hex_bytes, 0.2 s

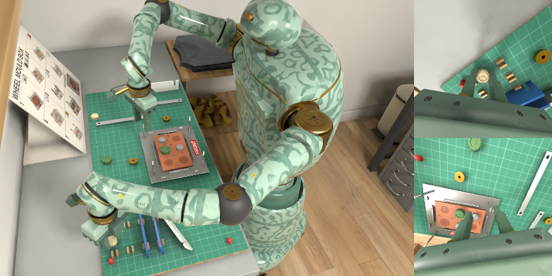R -160 754 822, 1 100 -1, -67 1 74, 45. L -198 836 451, 0 100 0, 55 0 84, 26. Base. Camera 867, 4 70 71, 100 -6 0

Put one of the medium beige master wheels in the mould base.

8BFA9885F7F581080098284B9A76F47FF7FE752FF5800800800
